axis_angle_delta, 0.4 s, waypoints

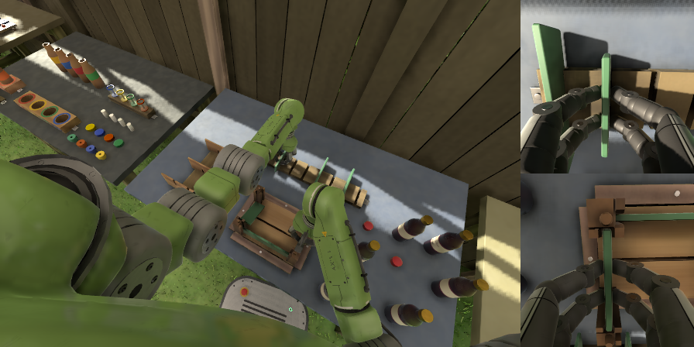R 330 -46 92, 0 1 -100, 19 98 1, 2, tips 19 -8 146, 18 10 146, -18 10 146, -18 -8 146. L 636 104 38, 0 0 -100, -21 -98 0, 6, tips 19 9 147, 18 -12 147, -18 -12 148, -18 9 148. Base. Camera 97 21 794, 49 16 -85, 32 -95 0

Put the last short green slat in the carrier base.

right position: 0.0 -0.1 -0.4; rotation: 0.62 0.07 -0.78 0.1; gripper: 0.6; thumb: 0.0 -0.2 0.0; index: 0.0 0.3 0.0; middle: 0.0 0.3 0.0; ring: 0.0 -0.2 0.1
left position: 0.0 0.0 -0.1; gripper: 0.0; thumb: 0.0 -2.3 -1.4; index: 0.0 3.4 -2.0; middle: 0.0 3.3 -2.0; ring: 0.0 -3.4 -2.3
base: 0.0 0.0 0.0
